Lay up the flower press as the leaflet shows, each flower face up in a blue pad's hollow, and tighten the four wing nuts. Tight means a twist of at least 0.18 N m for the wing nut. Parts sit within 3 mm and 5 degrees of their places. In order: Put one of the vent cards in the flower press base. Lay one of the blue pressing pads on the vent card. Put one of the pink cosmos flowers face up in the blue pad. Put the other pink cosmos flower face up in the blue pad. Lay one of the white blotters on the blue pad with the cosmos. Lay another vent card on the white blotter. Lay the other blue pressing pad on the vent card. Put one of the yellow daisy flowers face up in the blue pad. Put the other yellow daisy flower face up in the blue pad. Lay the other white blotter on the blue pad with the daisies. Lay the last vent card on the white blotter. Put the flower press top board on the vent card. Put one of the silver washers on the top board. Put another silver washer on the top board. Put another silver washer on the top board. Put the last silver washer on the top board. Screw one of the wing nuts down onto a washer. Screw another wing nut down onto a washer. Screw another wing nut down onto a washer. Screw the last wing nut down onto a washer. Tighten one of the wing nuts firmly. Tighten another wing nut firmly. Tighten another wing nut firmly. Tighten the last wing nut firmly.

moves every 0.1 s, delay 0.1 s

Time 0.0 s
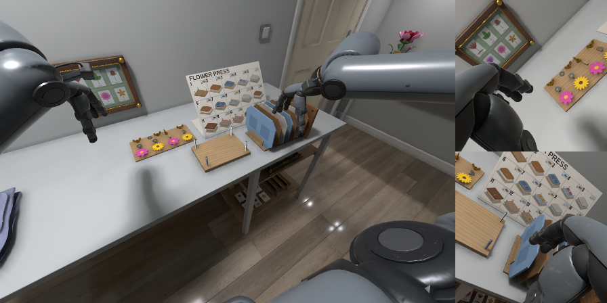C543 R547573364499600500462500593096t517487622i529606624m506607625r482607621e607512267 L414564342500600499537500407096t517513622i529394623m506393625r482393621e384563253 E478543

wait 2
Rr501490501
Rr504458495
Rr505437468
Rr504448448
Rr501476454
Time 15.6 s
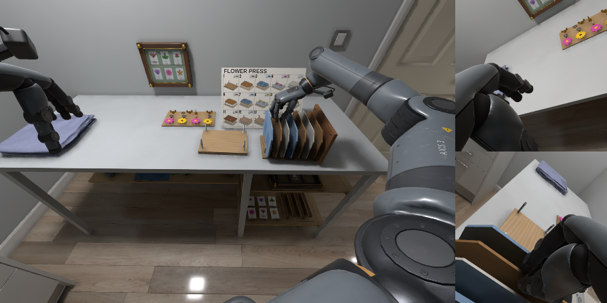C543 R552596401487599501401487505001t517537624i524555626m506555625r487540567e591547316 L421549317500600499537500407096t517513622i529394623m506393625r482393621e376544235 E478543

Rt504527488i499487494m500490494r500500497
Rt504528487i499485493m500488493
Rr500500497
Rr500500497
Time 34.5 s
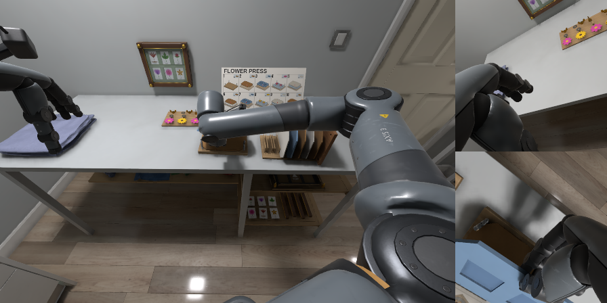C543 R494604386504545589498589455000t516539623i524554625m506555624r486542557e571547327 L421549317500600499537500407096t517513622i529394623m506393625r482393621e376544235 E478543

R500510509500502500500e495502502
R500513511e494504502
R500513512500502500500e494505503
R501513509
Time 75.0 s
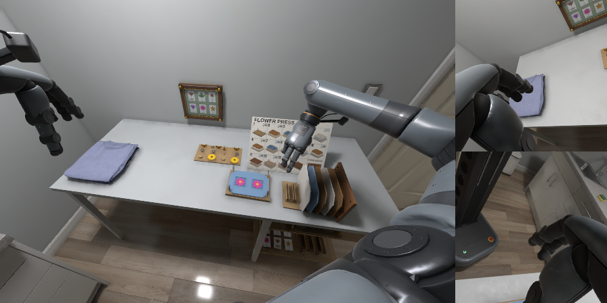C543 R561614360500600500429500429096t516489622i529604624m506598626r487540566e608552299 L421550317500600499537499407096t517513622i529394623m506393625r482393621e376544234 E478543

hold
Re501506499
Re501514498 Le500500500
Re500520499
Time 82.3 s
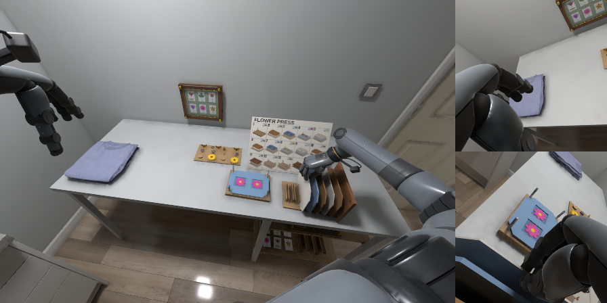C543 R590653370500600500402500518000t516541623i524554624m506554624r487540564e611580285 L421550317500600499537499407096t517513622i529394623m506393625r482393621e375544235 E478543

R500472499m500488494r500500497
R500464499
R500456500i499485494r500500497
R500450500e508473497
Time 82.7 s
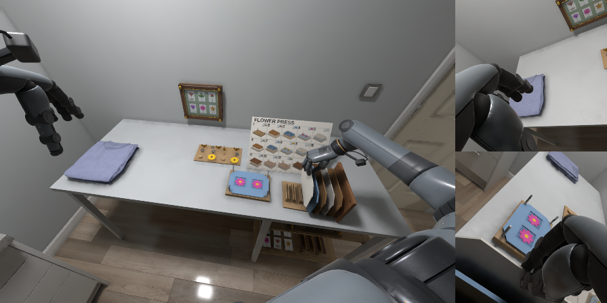C543 R590642370500600500402500518000t516541623i524555625m506555624r487540560e614574283 L421550317500600499537499407096t517513622i529394623m506393625r482393621e375544235 E478543

R500448500e507471497
R498449500500500500500r500501499e505475498
R492454499501497498500e503477499
R487462498503493495500
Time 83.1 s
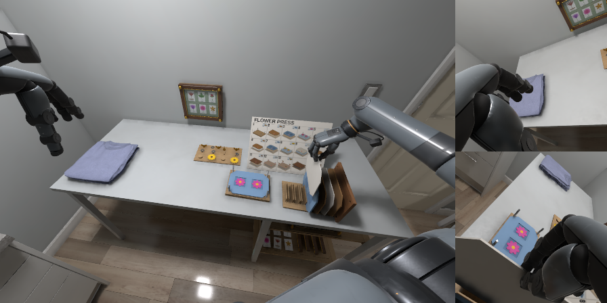C543 R590620370500600500402500518000t516541623i524555625m506555624r487541558e617562282 L421550317500600499537499407096t517513622i529394623m506393625r482393621e375544235 E478543

R482479498505489492500r500501499
R477494498506487491500
R475501498507486491500
R476502497507486490500
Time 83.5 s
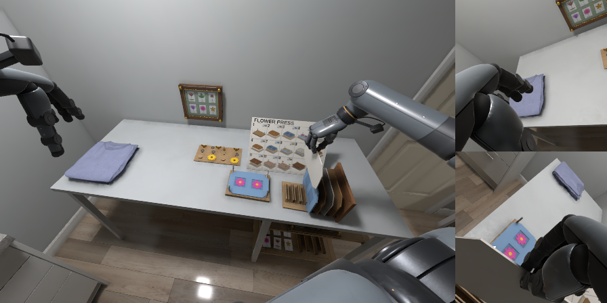C543 R583610370511599508401510504000t516541623i524555625m506555624r487542557e617556282 L421551317500600499537500407096t517513622i529394623m506393625r482393621e375545235 E478543

R477502497507486490500e498488504
R476502497507486491500
R476502496507486491500
R476502497507486490500
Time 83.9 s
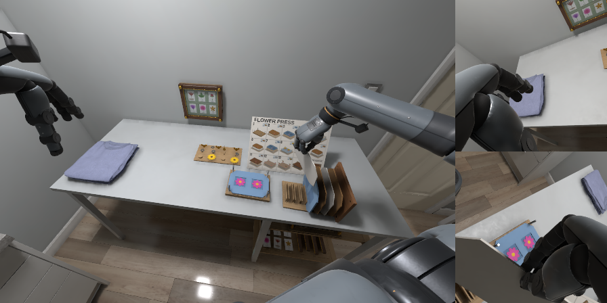C543 R573610369522595522405526485000t516541623i524555625m506555624r487542557e616551283 L421550317500600499537499407096t517513622i529394623m506393625r482393621e375544235 E478543

R477504497506486490500
R477505497506487491500
R477508497507487491500
R477511497507486490500
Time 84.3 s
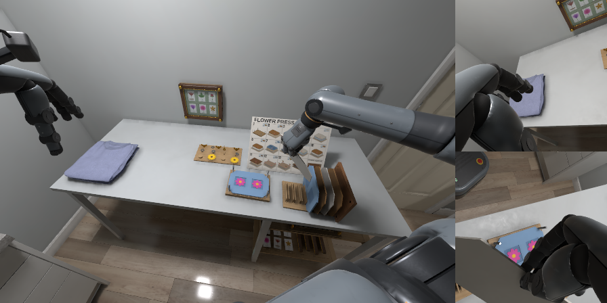C543 R563612368530588537415542469000t516541623i524555625m506555624r487542557e615548287 L421550317500600499537500407096t517513622i529394623m506393625r482393621e376544235 E478543

R477514496507486490500
R477517497507486491500
R477520497507486491500
R478521497507486490500
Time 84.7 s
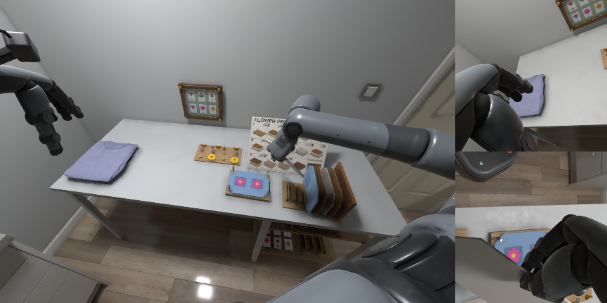C543 R552617367533578552430558458000t516541623i524555625m506555624r487542557e613555292 L421550317500600499537500407096t517513622i529394623m506393625r482393621e376544235 E478543

R477523496507486490500
R477525496507486490500
R478526497507486490500
R478526497507486491500t505525488i499484493r500501500
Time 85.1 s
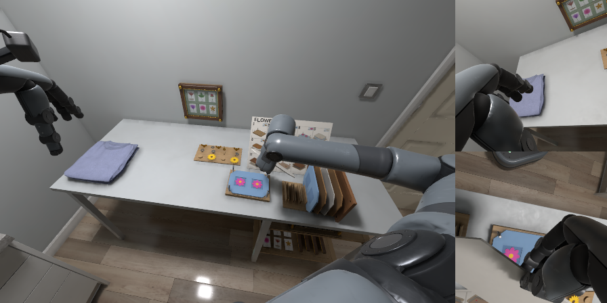C543 R542627366531567567450572451000t516541623i524555625m506555624r487542557e608566297 L421550317500600499537500407096t517513622i529394623m506393625r482393621e376544235 E478543

R478526497507486491500
R478525497507486490500
R478526497507486490500
R479528497506487491500
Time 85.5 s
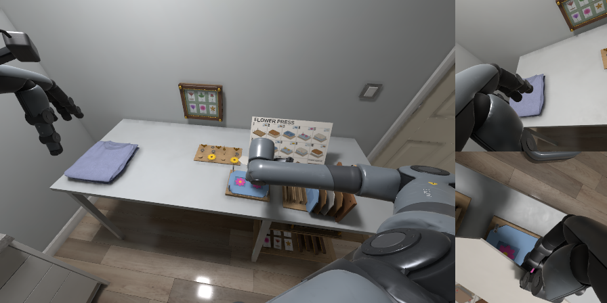C543 R532638365525555580472583451000t517541623i524555625m506554624r486543557e601578301 L421550317500600499537500407096t517513622i529394623m506393625r482393621e375544235 E478543

R483534497505489492500
R488539497504492494500
R493535498503495497500
R498527499
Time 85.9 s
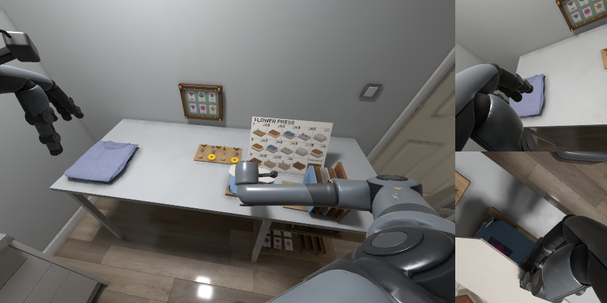C543 R524653364517546587491589455000t517541623i524555625m506554624r486543557e594588303 L421550317500600499537500407096t517513622i529394623m506393625r482393621e376544235 E478543

R501515500
hold
hold
hold
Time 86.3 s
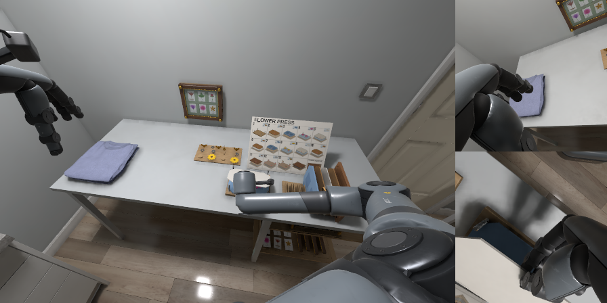C543 R524661364516545588492589456000t517541623i524555625m506554624r486543557e592591302 L421550317500600499537500407096t517513622i529394623m506393625r482393621e375544235 E478543

R501504505
R502508511499500499500
R501510513499500498500
R501512512499501498500
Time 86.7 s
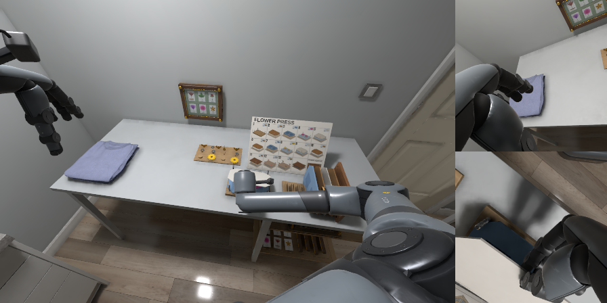C543 R524662367516545588493589455000t517541623i524555625m506554624r486543557e591592303 L421550317500600499537500407096t517513622i529394623m506393625r482393621e376544235 E478543

R501511509
R501510505500500499500
R500509502
R501508501
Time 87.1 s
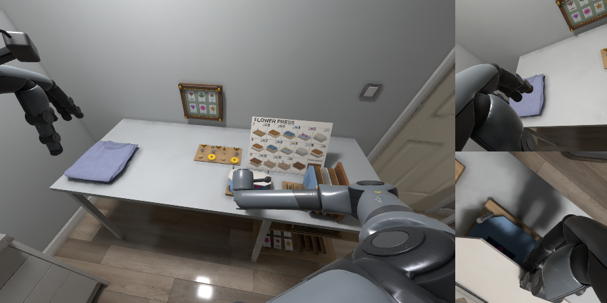C543 R525667371518546587495589455000t517541623i524555625m506554624r486543557e587594304 L421550317500600499537499407096t517513622i529394623m506393625r482393621e376544235 E478543

R500505501
hold
hold
hold
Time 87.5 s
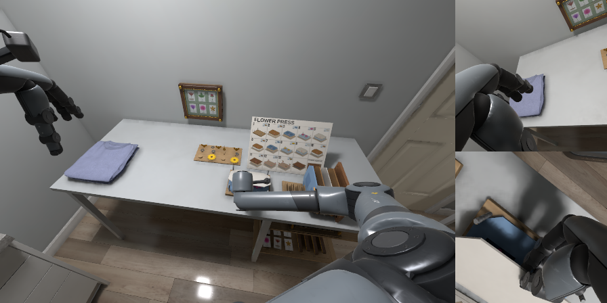C543 R525670371518545587495589455000t517541623i524555625m506554624r486543557e586595304 L421550317500600499537500407096t517513622i529394623m506393625r482393621e376544235 E478543

Rt502513495i499492497m500494497
Rt501500500i500499500m500499500
Rt500499500i500501500m500501500
Rt500499500i500502500m500502500
Rt500499500i500502500m500502500
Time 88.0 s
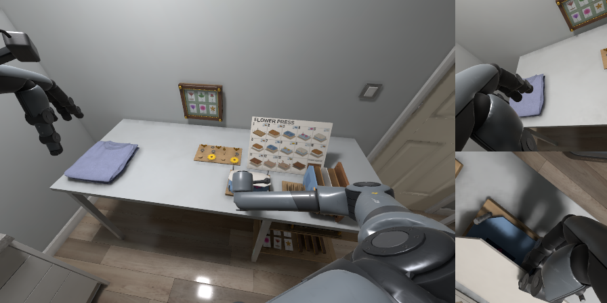C543 R525670371518545587495589455001t517539624i524556625m506556624r486543557e586595304 L421550317500600499537500407096t517513622i529394623m506393625r482393621e376544235 E478543

Rt500498500i500503500m500503500
Rt500494500i501505500m500505500r500499504
Rm500505500r500499505
Rm500503500r500499505
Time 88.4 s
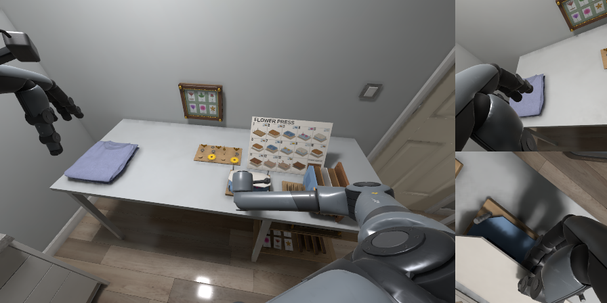C543 R525670371518545587495589455009t517535624i525560625m506560624r487542559e586595304 L421550317500600499537499407096t517513622i529394623m506393625r482393621e376544235 E478543

Rr500499505
R500503499t500499500i500499499r500499504
R500510497r500499504
R500515496
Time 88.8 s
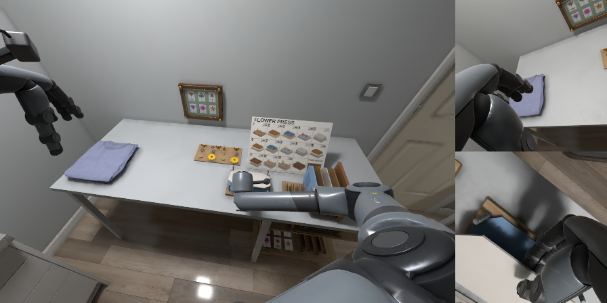C543 R525671371518545587495589455013t517533624i525562625m506562624r487541565e586595304 L421550317500600499537500407096t517513622i529394623m506393625r482393621e376544235 E478543

R500515496
R500513496
R499511496
R499508495
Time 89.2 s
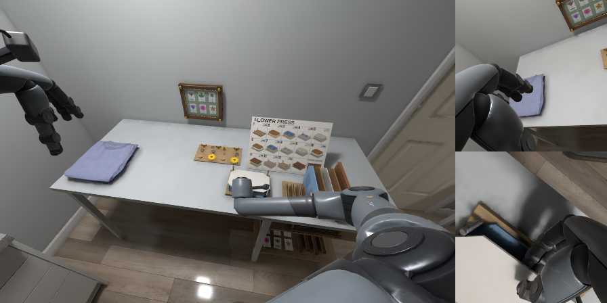C543 R524677369518545587495589455013t517532624i525561624m506562624r487541566e584597303 L421550317500600499537500407096t517513622i529394623m506393625r482393621e376544235 E478543

R499505493
R499502491
R498500490
R498494489
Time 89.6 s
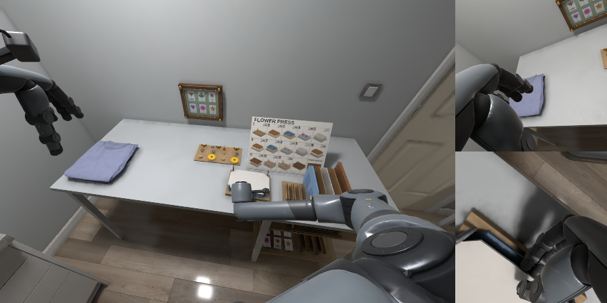C543 R524679366518545587495589455013t517532624i525561624m506562624r487541566e584599301 L421550317500600499537499407096t517513622i529394623m506393625r482393621e376544235 E478543

R498486488
R498480488
R498479489
R499484493
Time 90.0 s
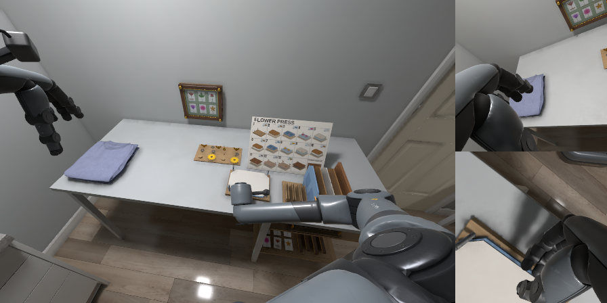C543 R523672361518546587495589455013t517532624i525561624m506562624r487541566e587597301 L421550317500600499537499407096t517513622i529394623m506393625r482393621e376544235 E478543

hold
R499499500
hold
R500500500
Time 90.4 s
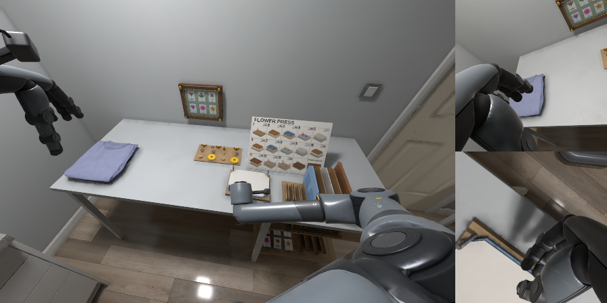C543 R523670360518546587495589455013t517532624i525561624m506562624r487541566e589596301 L421550317500600499537499407096t517513622i529394623m506393625r482393621e376544235 E478543

Re500506493
Re498517483
R500500499e496525475
Re494527472
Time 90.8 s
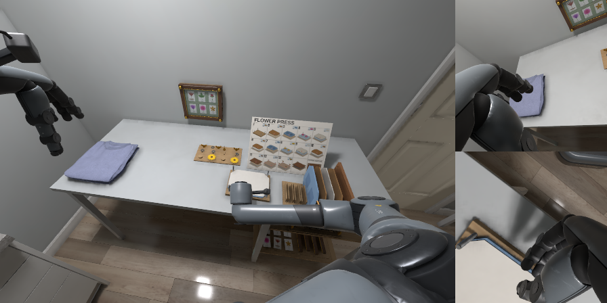C543 R522670360518546587495589455013t517532624i525561624m506562624r487541566e588600297 L421550317500600499537500407096t517513622i529394623m506393625r482393621e376544235 E478543

Re491526472
Re488525471
Re487522473
R500501499
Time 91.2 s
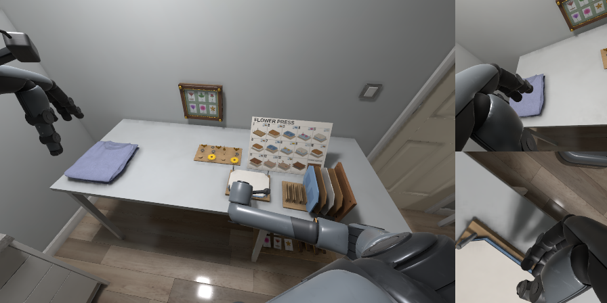C543 R523670360518546587494589454013t517532624i525561624m506562624r487541566e584611285 L421550317500600499537499407096t517513622i529394623m506393625r482393621e376544235 E478543

hold
R500500500
hold
hold
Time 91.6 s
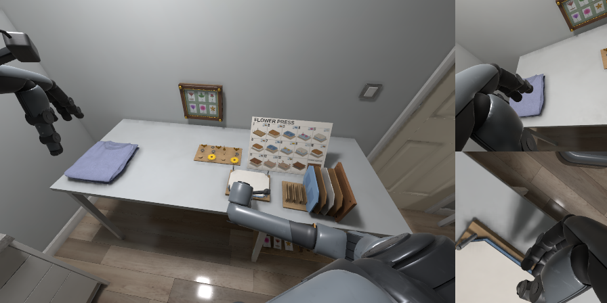C543 R523670360518545587495589455013t517532624i525561624m506562624r487541566e583614281 L421550317500600499537500407096t517513622i529394623m506393625r482393621e376544235 E478543

R504492500499503502500
R510484501497506505500
R517476502495509507500e510497494
R522470503494511509500e511496493
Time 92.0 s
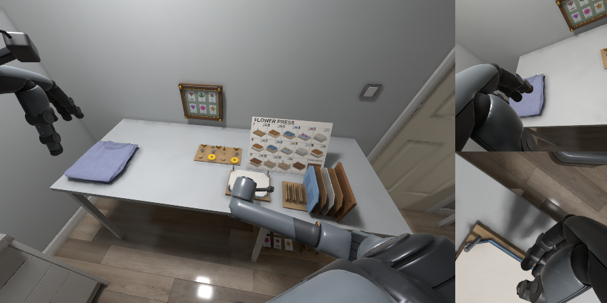C543 R526665360521549585487587453013t517532624i525561624m506562624r487541566e584613281 L421550317500600499537499407096t517513622i529394623m506393625r482393621e376544235 E478543

R524467503493513510500
R524466503493513511500
R525468503493513511500
R525471503493513510500
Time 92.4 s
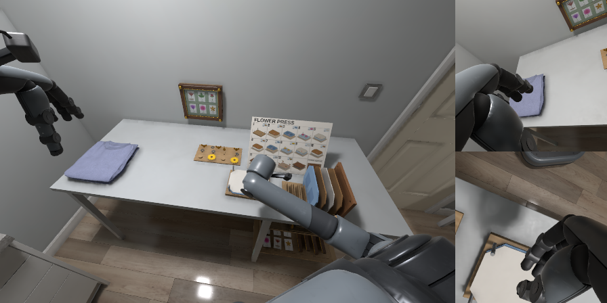C543 R536651361527561574465578449013t517532624i525561624m506562624r487541566e589611278 L421550317500600499537500407096t517513622i529394623m506393625r482393621e375544235 E478543

R526476503493513510500
R527480504493513510500e501501496
R528485504493513510500
R528490504493514510500
